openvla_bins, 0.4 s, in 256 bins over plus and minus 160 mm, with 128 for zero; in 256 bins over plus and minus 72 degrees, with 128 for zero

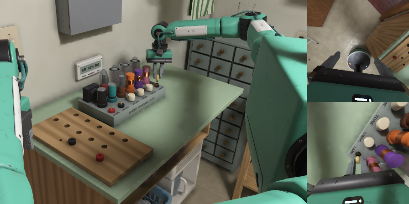R 20 -119 1387, -6 88 48, -99 2 -16, 15. L -275 117 593, -6 87 48, 14 -47 87, 110. Base. Camera 1572, 6 -87 -49

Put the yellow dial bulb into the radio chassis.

128 132 130 128 128 129 24 128 128 128 128 128 128 255 128 128 128
